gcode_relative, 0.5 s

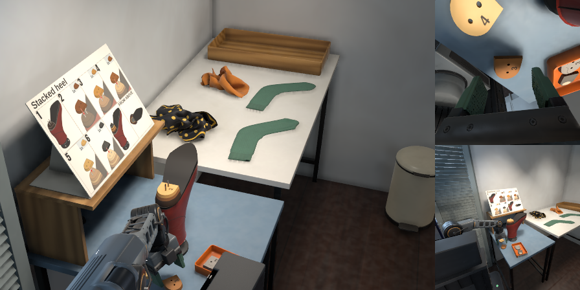R 128 -292 52, -24 -9 -97, -30 -94 16, 72. Base. Camera -441 653 1159, 35 -77 -53, -91 -41 1

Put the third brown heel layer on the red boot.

G91 G1 X-1.0 Y-10.1 Z6.7 A-3.3 B-22.6 C-19.8 S71.7
